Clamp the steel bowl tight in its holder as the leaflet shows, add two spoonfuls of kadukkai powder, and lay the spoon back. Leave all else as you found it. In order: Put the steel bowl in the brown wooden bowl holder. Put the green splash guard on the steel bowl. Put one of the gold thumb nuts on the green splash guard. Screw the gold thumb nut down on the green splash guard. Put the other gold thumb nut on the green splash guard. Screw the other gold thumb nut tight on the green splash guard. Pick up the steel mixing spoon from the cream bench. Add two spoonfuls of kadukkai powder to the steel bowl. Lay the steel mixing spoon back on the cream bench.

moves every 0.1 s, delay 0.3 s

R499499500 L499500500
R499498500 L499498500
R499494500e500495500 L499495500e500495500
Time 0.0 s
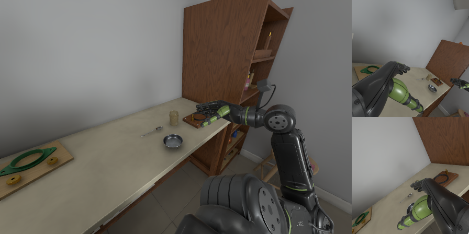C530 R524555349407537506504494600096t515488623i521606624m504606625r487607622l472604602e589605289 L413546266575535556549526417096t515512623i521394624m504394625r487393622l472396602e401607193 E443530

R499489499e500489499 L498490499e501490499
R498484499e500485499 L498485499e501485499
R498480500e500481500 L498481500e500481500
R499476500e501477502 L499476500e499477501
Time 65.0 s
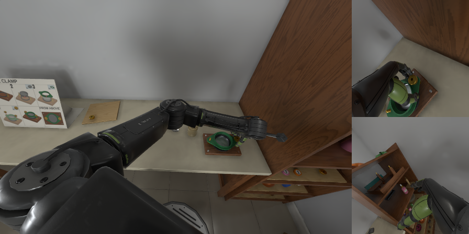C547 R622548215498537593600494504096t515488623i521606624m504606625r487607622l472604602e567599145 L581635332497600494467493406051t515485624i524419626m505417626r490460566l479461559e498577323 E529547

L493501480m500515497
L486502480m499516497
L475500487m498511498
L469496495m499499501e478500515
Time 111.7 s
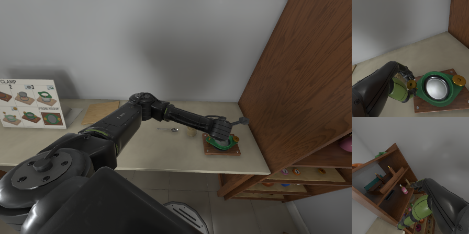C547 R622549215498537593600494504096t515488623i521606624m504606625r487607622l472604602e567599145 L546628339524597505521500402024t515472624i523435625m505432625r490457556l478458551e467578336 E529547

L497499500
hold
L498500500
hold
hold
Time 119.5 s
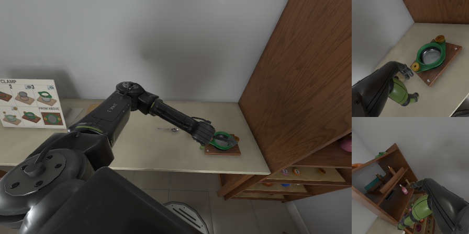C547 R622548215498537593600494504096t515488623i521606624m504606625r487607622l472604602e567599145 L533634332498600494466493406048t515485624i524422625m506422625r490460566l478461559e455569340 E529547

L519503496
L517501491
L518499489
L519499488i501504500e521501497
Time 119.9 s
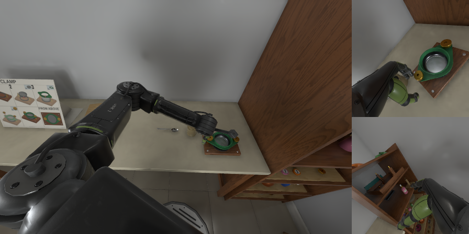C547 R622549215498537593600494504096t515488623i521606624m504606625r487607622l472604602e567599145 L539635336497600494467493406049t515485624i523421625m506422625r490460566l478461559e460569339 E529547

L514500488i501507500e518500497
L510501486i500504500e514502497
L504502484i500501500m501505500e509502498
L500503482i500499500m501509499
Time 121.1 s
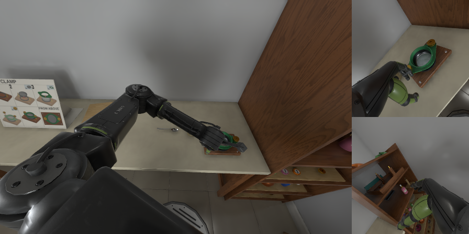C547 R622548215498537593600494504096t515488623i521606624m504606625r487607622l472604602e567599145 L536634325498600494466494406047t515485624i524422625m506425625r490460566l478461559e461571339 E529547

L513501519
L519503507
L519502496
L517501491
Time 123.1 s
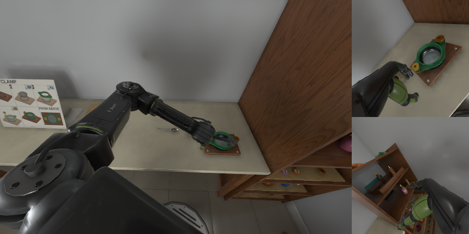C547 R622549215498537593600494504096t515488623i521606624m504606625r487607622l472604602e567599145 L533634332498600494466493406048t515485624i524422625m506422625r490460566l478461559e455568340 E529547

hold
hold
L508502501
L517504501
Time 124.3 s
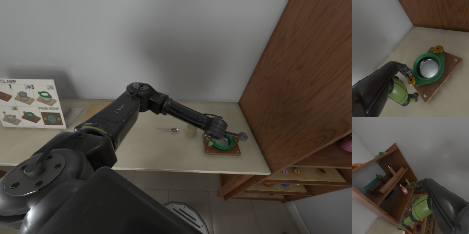C547 R622549215499537593600494504096t515488623i521606624m504606625r487607622l472604602e567599145 L546634333498600495467494406051t515485624i524421625m505416626r490460566l478461559e468569338 E529547

L494501480i500499500m500513499
L486501480m499515498
L475499485m498512498
L469496495m499500500e477496505
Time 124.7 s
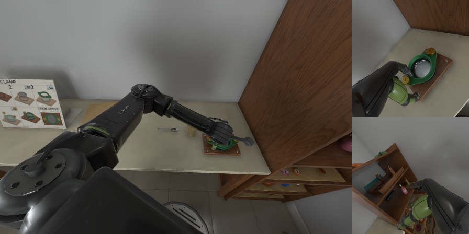C547 R622549215498537593600494504096t515488623i521606624m504606625r487607622l472604602e566599145 L548634327498600494466494406050t515485624i524422625m508417626r490460566l478461559e470570337 E529547

L467497511m500495501e468492506
L471499526m500494501e464491505
L486500532e474493503
L501500530e492495501
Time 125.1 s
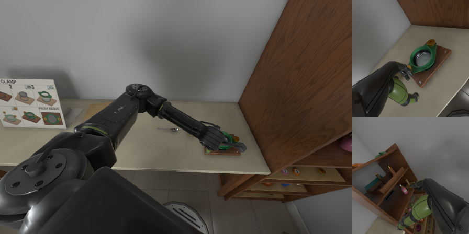C547 R622548215498537593600494504096t515488623i521606624m504606625r487607622l472604602e567599145 L536634325498600494466494406047t515485624i524422625m506425625r490460566l478461559e461569339 E529547

L513501519
L519502507
L519502496
L517501491
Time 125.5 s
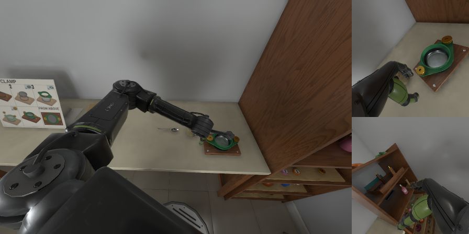C547 R622548215498537593600494504096t515488623i521606624m504606625r487607622l472604602e567599145 L534634336498600493467493406048t515485624i524422625m506422625r490460566l478461559e455567340 E529547

L517500490
L517501490
L515501489i501502500
L511501487i500501500m501504500
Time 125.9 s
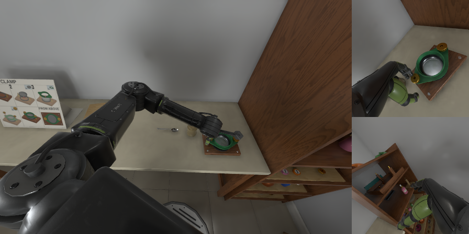C547 R622549215498537593600494504096t515488623i521606624m504606625r487607622l472604602e567599145 L543634335498600494467494406049t515485624i523420625m506421625r490460566l478461559e464569339 E529547

L505501485m501507499e510500498
L500501482m501510499e506500499
L493501480m500513498e502502499
L486501480i500499500m499514498e497503500
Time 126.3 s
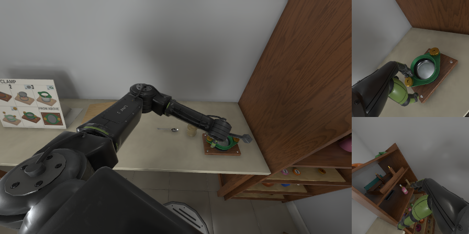C547 R622549215498537593600494504096t515488623i521606624m504606625r487607622l472604602e567599145 L548634331498600495467494406052t515485624i524422625m506413626r490460566l478461559e470570337 E529547

L476499486m499511498e488501502
L469497495m500499500e478498504
L467497511m500496501e467493506
L471499525m500495501
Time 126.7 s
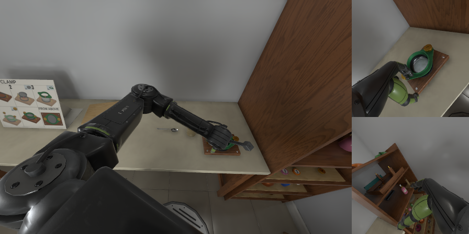C547 R622549215498537593600494504096t515488623i521606624m504606625r487607622l472604602e567599145 L543634324498600494466494406046t515485624i524422625m507427624r490460566l478461559e468570338 E529547

L485499532
L501499531
L513501520
L519503507
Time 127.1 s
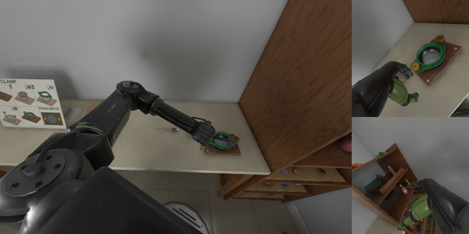C547 R622548215498537593600494504096t515488623i521606624m504606625r487607622l472604602e567599145 L533634332498600494467493406048t515485624i524421625m507422625r490460566l478461559e455568340 E529547

L519503496
L517501490
L517500490i500501500e520500498
L517501490
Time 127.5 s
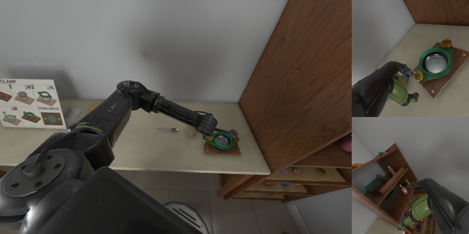C547 R622549215498537593600494504096t515488623i521606624m504606625r487607622l472604602e567599145 L540635336498600493467493406048t515485624i523421625m507422625r490460566l478461559e460569339 E529547

L515500489i501502500
L510500487
L505501485m500507499
L500501483m500509499
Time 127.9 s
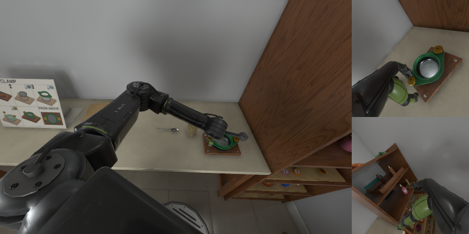C547 R622548215498537593600494504096t515488623i521606624m504606625r487607622l472604602e567599145 L547634333498600494467494406051t515485624i524422625m506417626r490460566l478461559e468568338 E529547

L494501480i500499500m500512498
L486501480m499514498
L476498486m498511498
L469496495m499499500e477495505
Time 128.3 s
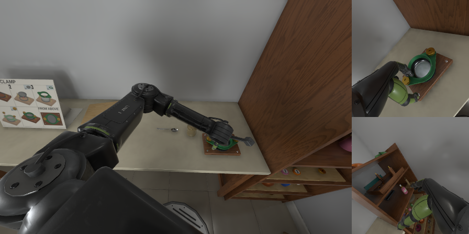C547 R622549215498537593600494504096t515488623i521606624m504606625r487607622l472604602e567599145 L548634327498600494466494406050t515485624i524422625m508418626r490460566l478461559e470570337 E529547

L467497511m500495501e468492506
L471499526e464491505
L485500532
L501499530
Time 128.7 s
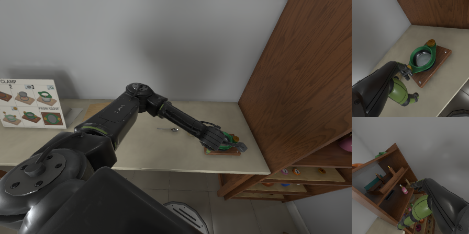C547 R622548215498537593600494504096t515488623i521606624m504606625r487607622l472604602e567599145 L536634325498600494467494406047t515485624i524421625m506424624r490460566l478461559e461569339 E529547

L513501519
L519503507
L519503496
L517501491
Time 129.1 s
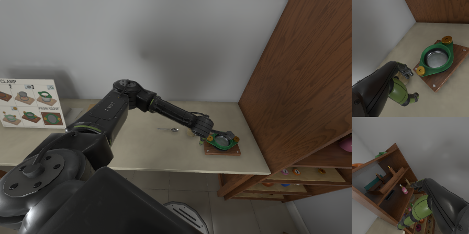C547 R622549215498537593600494504096t515488623i521606624m504606625r487607622l472604602e567599145 L535634337498600493467493406048t515485624i524421625m506422625r490460566l478461559e456567340 E529547

L516499490i500501500
L517500490e521500497
L515500489
L511500487
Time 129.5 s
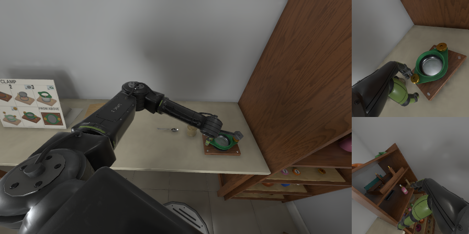C547 R622549215498537593600494504096t515488623i521606624m504606625r487607622l472604602e567599145 L543635335498600494467494406050t515485624i523420625m506421625r490460566l478461559e464569339 E529547

L505500485m501507499
L500500483m501510499
L494501481m500513498
L487500480m498514498
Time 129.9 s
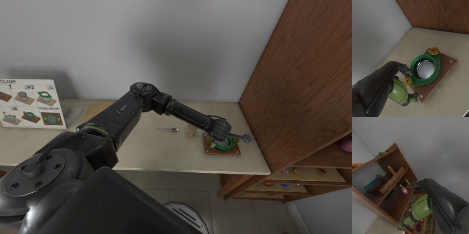C547 R622549215498537593600494504096t515488623i521606624m504606625r487607622l472604602e567599145 L548634330498600494467494406052t515485624i524422625m507413626r490460566l478461559e470569337 E529547

L477498486m499506499
L469497495m500498501e477496505
L466498511m500496501e467492506
L471498526m500496500e464491505
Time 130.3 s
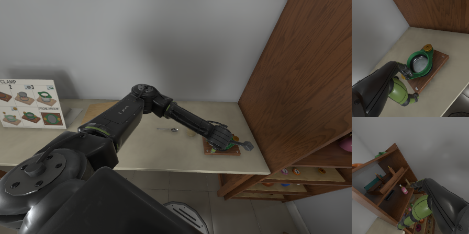C547 R622549215498537593600494504096t515488623i521606624m504606625r487607622l472604602e567599145 L543634323498600494466493406046t515485624i524422625m506426624r490460566l478461559e468570338 E529547

L485499532m500498500e475492503
L499499530
L504499519
hold
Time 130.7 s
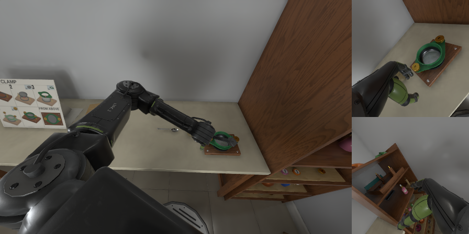C547 R622549215498537593600494504096t515488623i521606624m504606625r487607622l472604602e567599145 L533634332498600494467493406048t515485624i524422625m506422625r490460566l478461559e455567340 E529547

hold
hold
L503499500501493497500t500499500
L508500501501486494500t500494500i500503500m500503500r500500499
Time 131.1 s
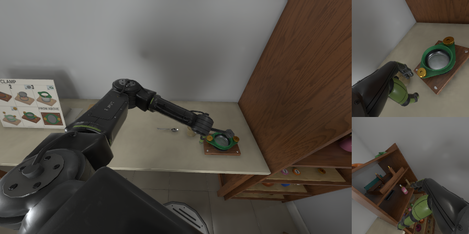C547 R622549215498537593600494504096t515488623i521606624m504606625r487607622l472604602e567599145 L534634337498600493467493406048t515485624i524422625m507422625r490460566l478461559e454566340 E529547

L514499502502483493500t500497500r500499500
L517498503502483493500t501492500i500504500m500504500r500500499
L518499502502483493500t500499500i500501500m500501500r500500501
L516502502502483493500t500501500e522508495
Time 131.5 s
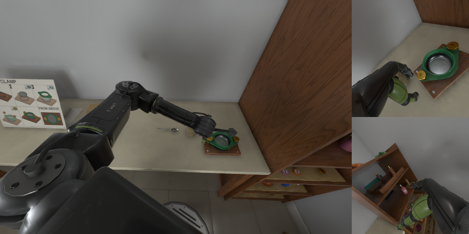C547 R622549215498537593600494504096t515488623i521606624m504606625r487607622l472604602e567599145 L538634337505600495482496402042t515481624i524424625m506424625r490460565l478461559e459570339 E529547

L510506501502483493500m500499500
L504508501502483493500t500502500
L500508500502484493500
L498507499502485494500
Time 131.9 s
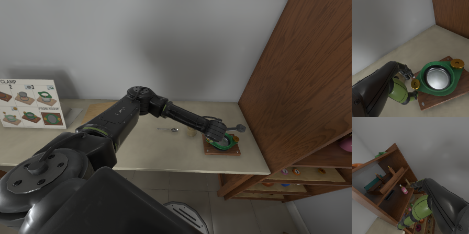C547 R622549215498537593600494504096t515488623i521606624m504606625r487607622l472604602e567599145 L545635338516599501507500400041t515481624i524425625m506425625r490460566l478461559e467574337 E529547

L498505499501490496500
hold
hold
hold
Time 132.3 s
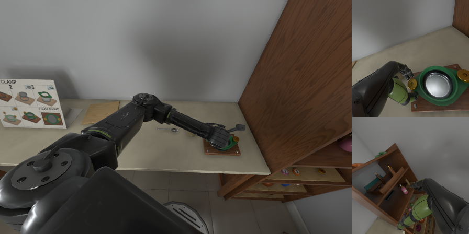C547 R622549215498537593600494504096t515488623i521606624m504606625r487607622l472604602e567599145 L545638338523597507527500404041t515481624i524425625m507425625r490460566l478461559e469579335 E529547

Lt500488500i500511500m500512500
hold
Lt500489500i500512500m500512500
Lt500496498i499501499m500502498r500500499
Lt502480493i498508497m499508495r500500497l501499498
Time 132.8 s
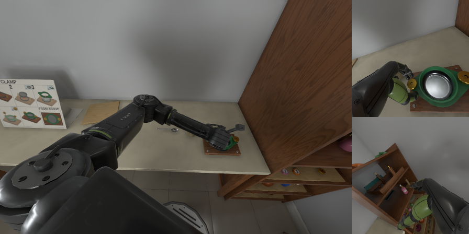C547 R622549215498537593600494504096t515488623i521606624m504606625r487607622l472604602e567599145 L545638338524597507528500404030t515476624i524431625m507431626r490460566l478461559e470580335 E529547

Lt504466485i497515494m499515492
L499499500500504500500t503473490i498513496m499513495r500500497l501499497
L499498501500512500500t502477492i498512496m500511496r500500497
L499498501500517500500t502478492r500500497l500500498e485491506
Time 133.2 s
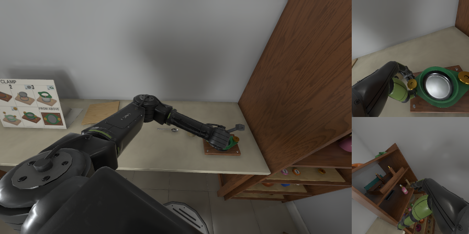C547 R622549215498537593600494504096t515488623i521606624m504606625r487607622l472604602e567599145 L545638338524597507528500404024t515472624i524433625m506433625r490460564l479461558e470580335 E529547

L499499501500519500500r500500497l500500498
L499498501500519500500r500500497l500500498
L499498501500519500500
L499499501500518500500t501477492r500499497l500499498e482489505
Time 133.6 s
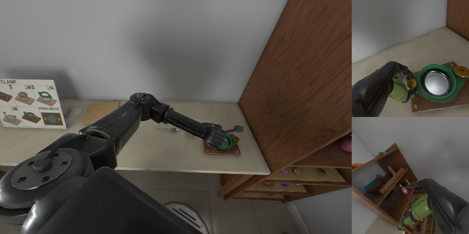C547 R622549215498537593600494504096t515488623i521606624m504606625r487607622l472604602e567599145 L545638338524597503511500401024t516472624i523433625m506433625r490460561l479460555e464577337 E529547

L499498501500518499500t501475491i499513496m500512495l500499498
L500498501500519500500t501471488i499515495m500514494
L500499501500519500500t502468486i498517494m500515493r500499499l500499499
L500498501499519500500t502466485m499516493l500499499
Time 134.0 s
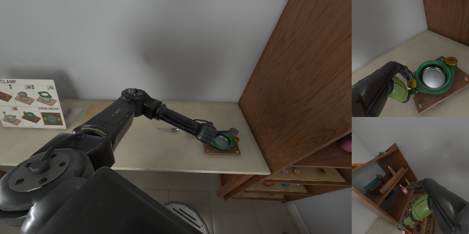C547 R622549215498537593600494504096t515488623i521606624m504606625r487607622l472604602e567599145 L545638338524597496483500401024t516472624i523433625m506433625r490459558l478459553e457573338 E529547

L500498501499519499500r500499499
L500498501500519499500i498517494r499499499e489488502
L500499501500519500500
L500499501500515500500
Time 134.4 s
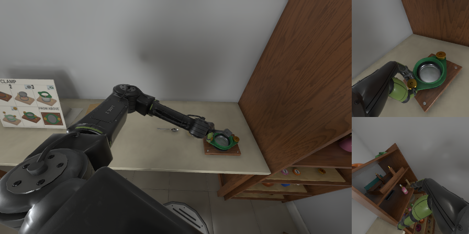C547 R622549215498537593600494504096t515488623i521606624m504606625r487607622l472604602e567599145 L545638338522597490459500409023t516471624i524433625m506433624r490458557l478458551e452571339 E529547

Lt497466484m501513495r500499500
hold
hold
L501499498500494500500t496481494i500509498m500506498
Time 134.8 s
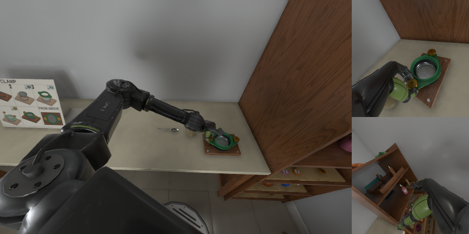C547 R622548215498537593600494504096t515488623i521606624m504606625r487607622l472604602e567599145 L545638339519597485437500422022t521472624i522433625m505436623r489458556l478458551e448567339 E529547

L501498498499486500500t500500501i500501500m500501500r500501500
L501498498499482500500t501502500i500498500m500499500
L500499498500481500500t502504500i499496500m500497499
L499500498500481500500t501503499i499495500m500496499
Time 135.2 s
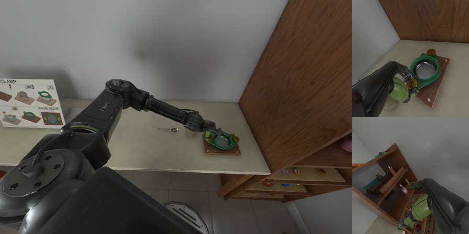C547 R622548215498537593600494504096t515488623i521606624m504606625r487607622l472604602e567599145 L545638339520597487443500418023t520472624i523433625m505435624r490457556l478458551e450568339 E529547

L499499498500481500500i500498500e514506499
L498500498500481500500t499503500m500499500r500500501l500501501
L498500500500481500500t497502500m500499501r500502503
L499500500500481500500t496501500i501500500m501499501r500501506l501503503
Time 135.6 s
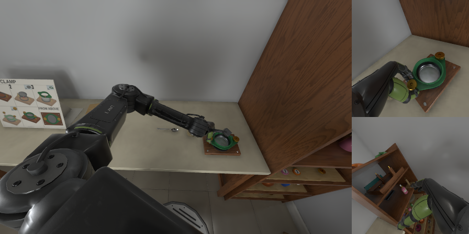C547 R622549215498537593600494504096t515488623i521606624m504606625r487607622l472604602e567599145 L545638338523597492467500406032t521477624i522429625m505431624r490458556l478458551e455572339 E529547

L499500499500481500500i501499500m501498501r500501505l501502505
L499500499500481500500t498500501l500500504e519506496
L499500499500481500500t498500501r500500502l500500503
L499499499500481500500r500500502
